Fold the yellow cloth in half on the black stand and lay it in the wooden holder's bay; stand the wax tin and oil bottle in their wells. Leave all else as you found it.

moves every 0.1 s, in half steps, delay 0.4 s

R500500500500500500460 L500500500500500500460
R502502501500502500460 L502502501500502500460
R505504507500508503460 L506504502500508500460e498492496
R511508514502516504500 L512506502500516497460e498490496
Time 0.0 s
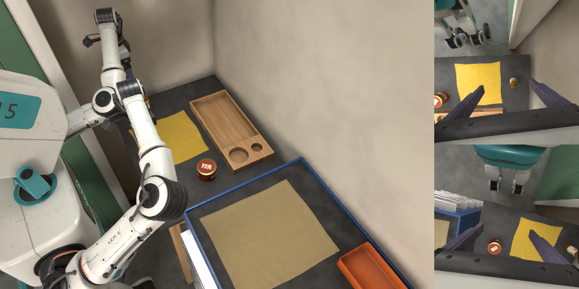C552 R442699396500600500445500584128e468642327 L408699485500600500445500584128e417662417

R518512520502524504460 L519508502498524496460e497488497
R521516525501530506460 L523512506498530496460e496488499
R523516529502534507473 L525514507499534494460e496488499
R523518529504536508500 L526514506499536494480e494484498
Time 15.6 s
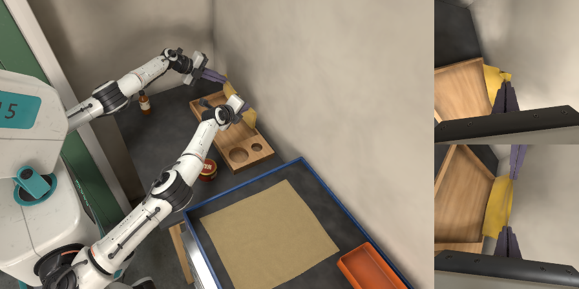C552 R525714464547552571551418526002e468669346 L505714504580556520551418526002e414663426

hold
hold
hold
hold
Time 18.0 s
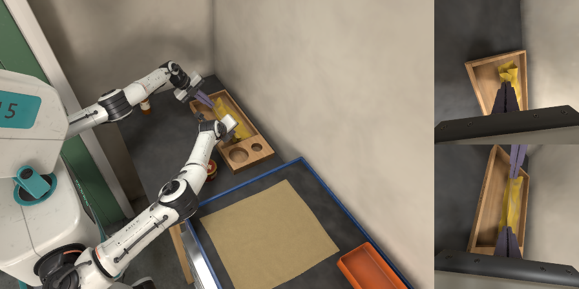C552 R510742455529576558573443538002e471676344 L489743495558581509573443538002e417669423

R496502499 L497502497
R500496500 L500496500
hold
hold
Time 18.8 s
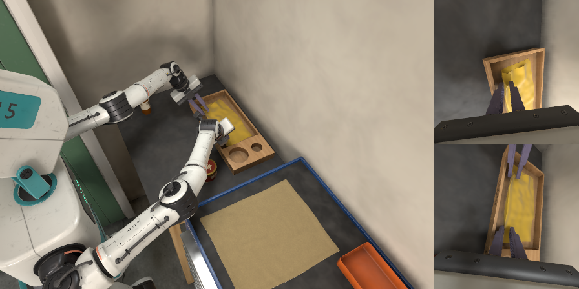C552 R503747451520583552579455541016e471678345 L483747491547588504580456541016e417671424

R496452492500504503540 L490446500499498502540
R492458481501510506540 L472446503499490507540
R487472469502518510540 L455448505499482514540
R483484458505526512540 L441452506498476519540
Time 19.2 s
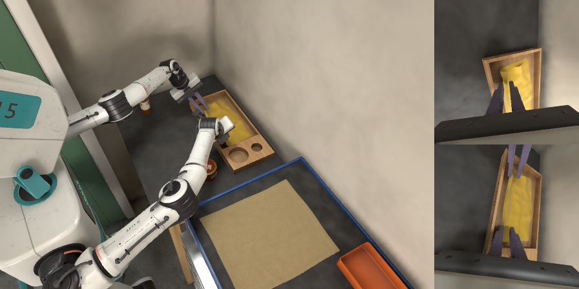C552 R503743451520583552580455541016e471677344 L483743491547588504580456541016e417670423

R480492452504530514540 L434456508496474520540
R476496450503532515540e506452461 L430460507498472522526
R476496450505532517540e504454464 L430462507498472522500e493472486
R478496448505532517540e504458464 L431466506498472522500e488470496
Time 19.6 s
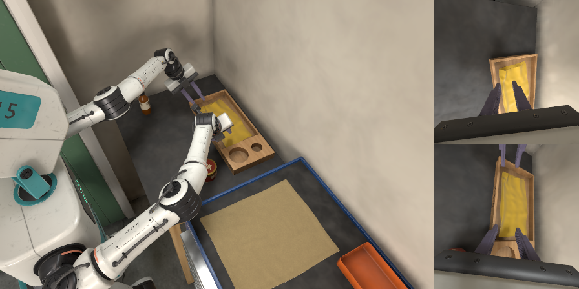C552 R501735446521583551586459531056e473669340 L475732492540591507578462549043e417663420

R479496449505532517540e502462466 L428472506497472523500e488474498
R478496451505532517540e499466466 L428480506497472523500e492480501
R479496449505532517540e498466467 L430484507498472522500e495490503
R476496450503530518521e495468468 L428490506498472522500
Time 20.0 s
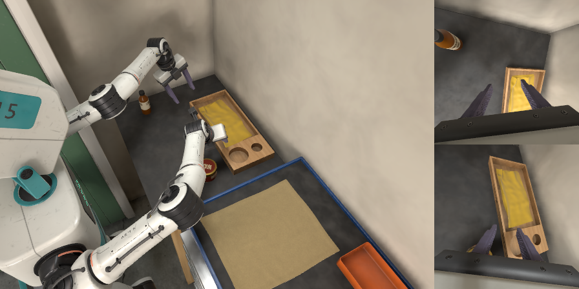C552 R496734435524584549595468508056e476659331 L460723494524596513571474566080e416658416

R476496450505530517500e494470469 L429496504498472524500
R476496450503532515500 L429502504498472524500
R478496451503532515500 L429504504498472522500
R478496454503530515500 L432506504498472519500
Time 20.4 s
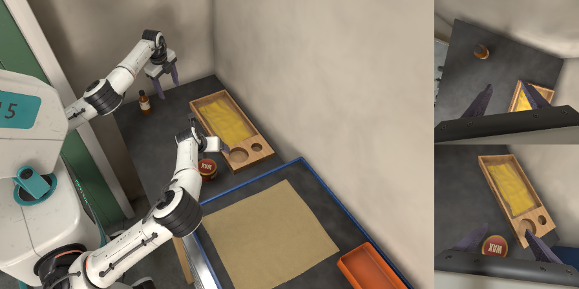C552 R491733424525585547597480483108e476651323 L444718495505599514558486580080e414653415

R480496458503526515500 L439506502498476519500
R485498467501520511500 L456504500499482514500
R491500480501512506500 L472502500500488510500
R496500492500506503500
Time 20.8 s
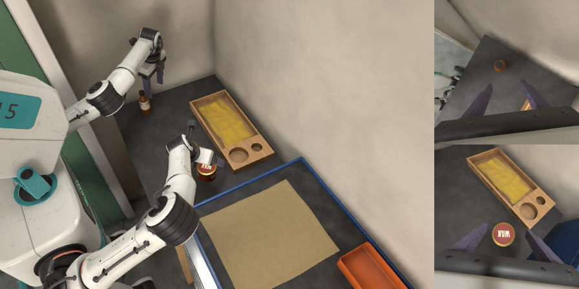C552 R486732413526586544591493460108e474644316 L428719496485598511541496591080e415656417

R500500497 L496500502
hold
hold
R500504503 L499510502
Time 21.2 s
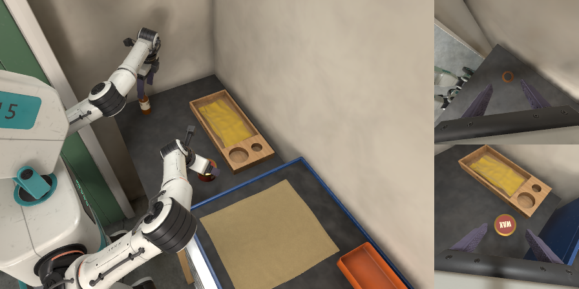C552 R483731407526587542586500448108e473641311 L420719496475597508529500596080e415658419

R502510507 L495524503
R504520514 L489544507
R506528518 L484558510
R508530519 L484564510499502502500e505520507
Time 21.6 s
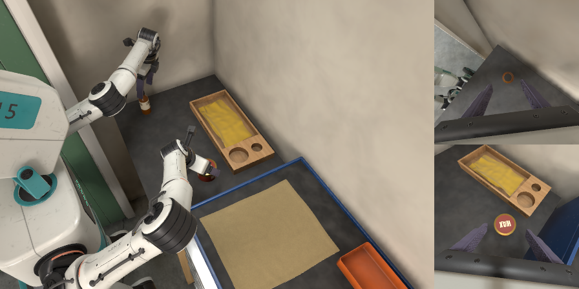C552 R483731407525587542586500448108e473641311 L419719496475597508529500596080e415658419

R508530519 L484560510e503518505
R509530518e509526520 L486548507e505516504
R509528515500502500500e515534513 L489538504
R507524511e514528509 L492528504
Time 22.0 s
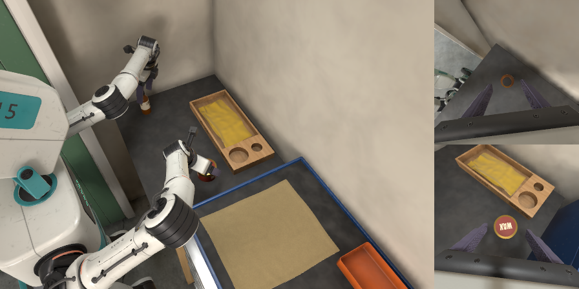C552 R484736410525587541586500448108e474643314 L417730498475597508529500596080e416662419

R505518509e506516508 L493522502
R503510505 L497512500
hold
hold
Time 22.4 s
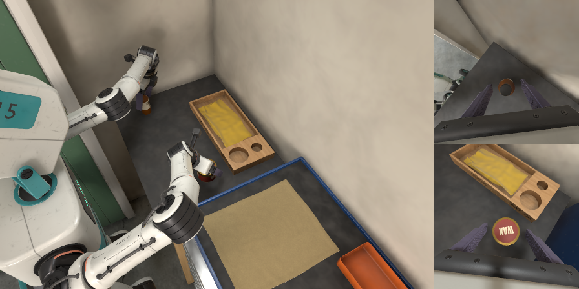C552 R486743413525588541585500448108e476649319 L414740499474596507530501595080e417666421

R500500500500500500460 L500500500500500500460
R500500500500500500460 L500500500500500500460
R500500500500500500460 L500500500500500500460
R500500500500500500460 L500500500500500500460
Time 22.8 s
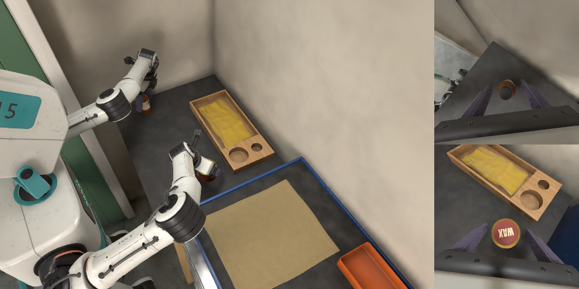C552 R487745414526587541585500447108e477651320 L413742499474596507530501595080e417667421

R500500500500500500460 L500500500500500500460
R500500500500500500490 L500500500500500500490
R500500500500500500490 L500500500500500500490
R500500500500500500490 L500500500500500500490
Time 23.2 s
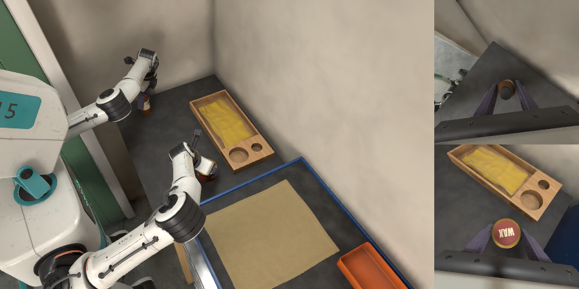C552 R487745414526587541585500448075e477651320 L413742499474596508530501595041e417667421

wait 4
R500492500 L500488500
R500482500 L500474500
R500464500 L500452500
R503452500 L501432498
R512448504500502500500 L506420499
R527452514500506500500 L512422502
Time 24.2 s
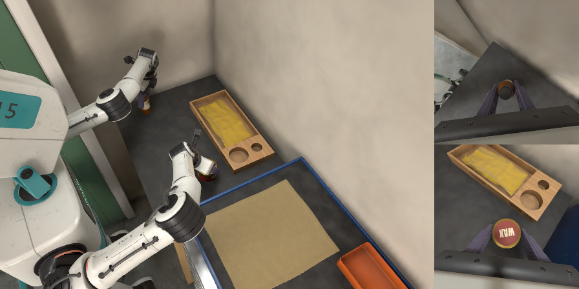C552 R487744414525588541585500448075e477651320 L413741499474596507530501595041e417666421

R552468527503512500500 L523434506
R576486539503516500500 L533446507
R590496545500518500500 L541456507
R590498545501520498500 L541460507
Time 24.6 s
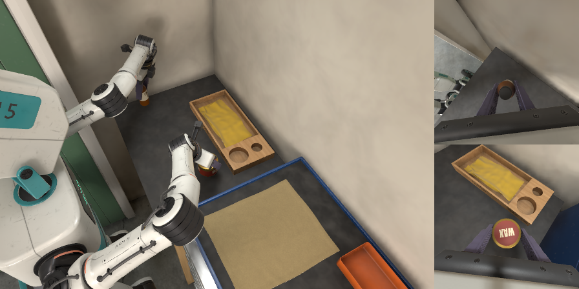C552 R489734415526588541584500446075e476648318 L414726499475596508530500595041e415661420

R581498543503518497500 L536466506
R569500536503514497500 L532472505
R543506523501510498500 L520482504
R518512510 L507492501
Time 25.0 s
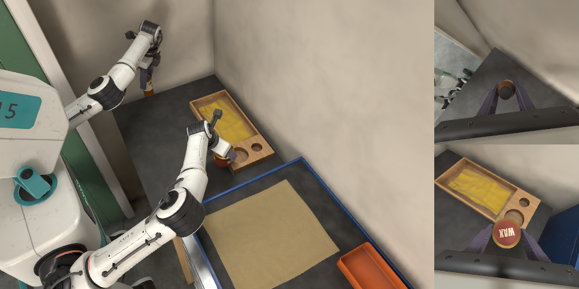C552 R506731424530588537577501437075e476653324 L422714501474596508530501595041e412658425

R506510502
L501498498
hold
L500500500
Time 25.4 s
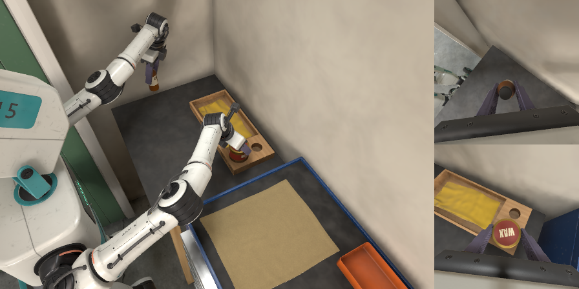C552 R518732430534587535571501430075e475662334 L428709502474596507530501595041e409659432

hold
R499498502503500497500
R499498502505500494500
R498500499508500491500e500480487
R496500499510500490500
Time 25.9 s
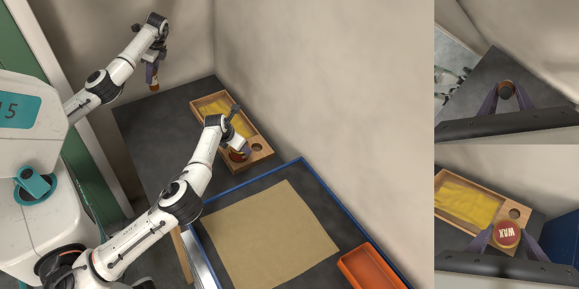C552 R518733430534587535571500430075e475663335 L428709502474596507530501595041e409659432

R497500500509500492500
R498500499507500495500
R497502500
R497504500
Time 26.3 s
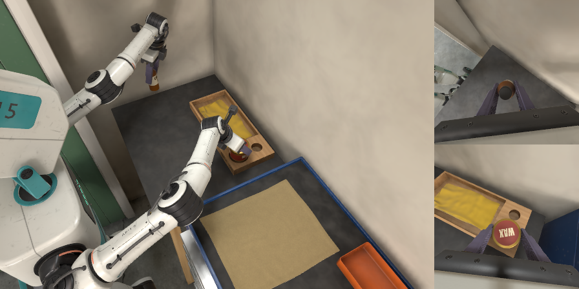C552 R518733430539583539571500429075e475659332 L428709502474596507530501595041e409659433

R500506500
R500508500
R497508497
R495506496
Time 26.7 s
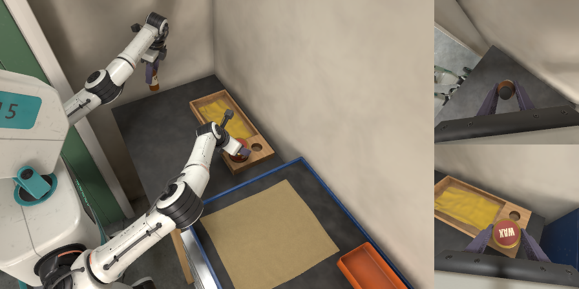C552 R518734430542580543571501430075e475658331 L428709502474596507530501595041e408659433

R498506496
R498508499
R500508500497500503500e507518504
R502506501493500505500e508526506
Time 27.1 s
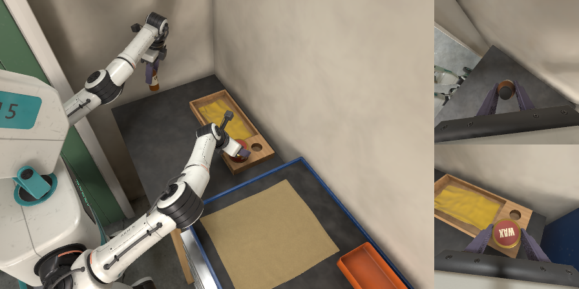C552 R517736430541581542571501430075e475659331 L428709502474596507530501595041e409659433

R503508503492500506500
R502508504494500508500
R503506503494500508500
R503506503493500505500
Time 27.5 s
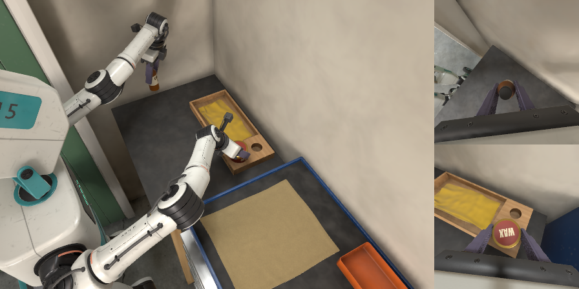C552 R517737430541581542571501429075e476660331 L428709502474596507530501595041e409659433

R502508501
R499508502499500502500
R500508500
R500508500
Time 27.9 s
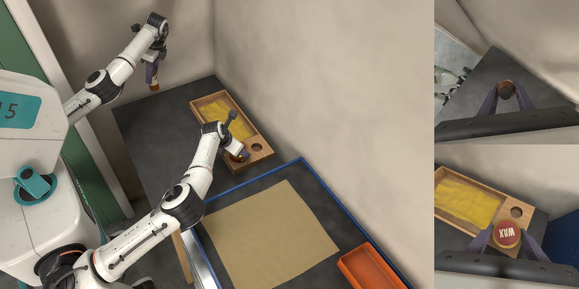C552 R518739430536586537571501430075e476665334 L428709502474596507530501595041e409659432

R500506500
R500504500
hold
hold
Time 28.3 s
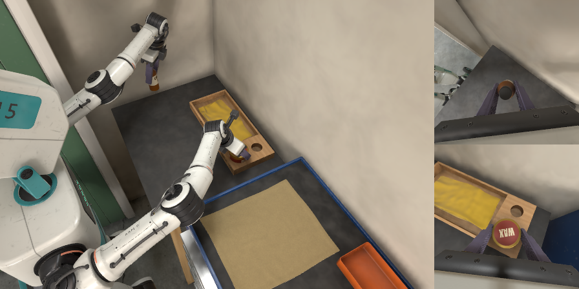C552 R518741431534587535571500430075e475667336 L428709502474596507530501595041e409659433

R500502500500500500523
hold
hold
hold
hold
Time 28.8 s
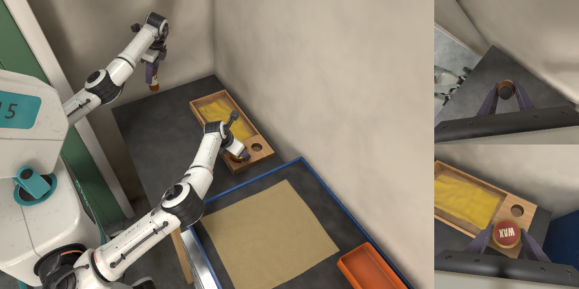C552 R518742431534587535571500430075e475668336 L428709502474596507530501595041e409659433

hold
R498494499
R495482493
R489464488
R481444482 L503498497500502500500
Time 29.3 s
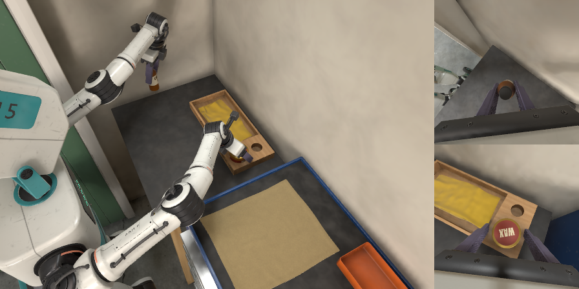C552 R518742431534587535571500430098e475668336 L428709502474596507530501595041e409659433

R476428478 L514500493500508500500
R476416475 L530502483501516498500
R476410478 L548506472503524500500
R476406478 L562506465502530501500
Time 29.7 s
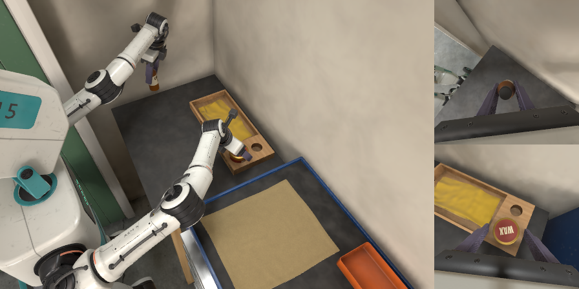C552 R516737429535587535571500430098e476665334 L428709502474596507530501595041e409659433

R475410480 L566508464500532500500
R478416482 L563508467498532499500
R483432486 L551506472500526500500
R490454490e486474491 L534504481500516500500
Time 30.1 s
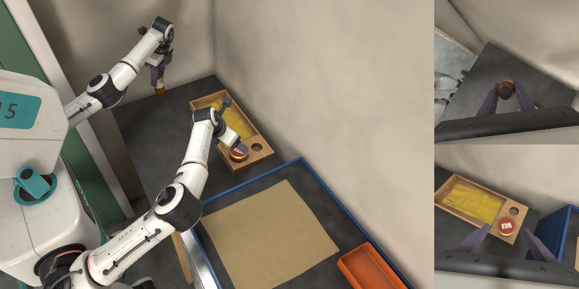C552 R510715423535587535571500429098e474651326 L438710496476596513546500589041e412660427

R494476495 L519502490498510499500
hold
R500498500
L500498500
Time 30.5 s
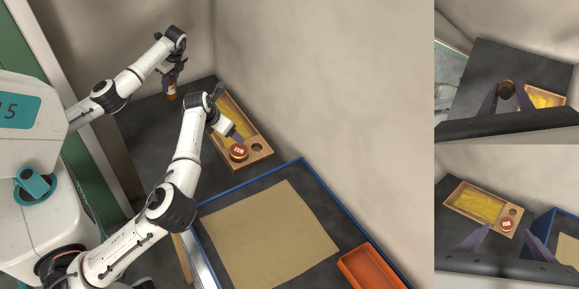C552 R507700420535587535571500430098e472644322 L449712490479596517562500578041e414661423

hold
hold
B500500497
B500500488
B500500474
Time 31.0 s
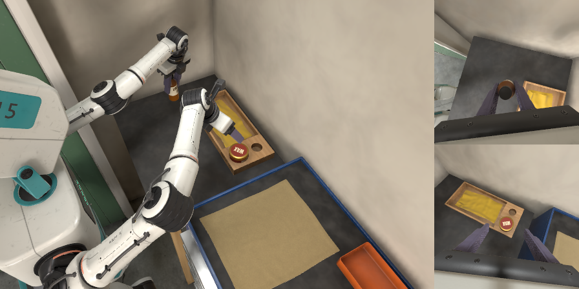C552 R506699420534587535571500430098e471643322 L450712490480596517564500577041e414661423

L503498497502500501500 B500500461
R503500497 B500500450
L503500497 B500500441
R500500497 B500500434
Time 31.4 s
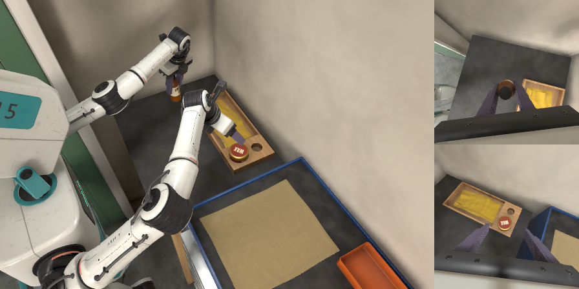C552 R508699417535587534569500428098e471643321 L453712488480597517566500575041e416661423

R500500497 B500500429
R501500498500502500500 B500500426
L501498498 B500500426
B500500430
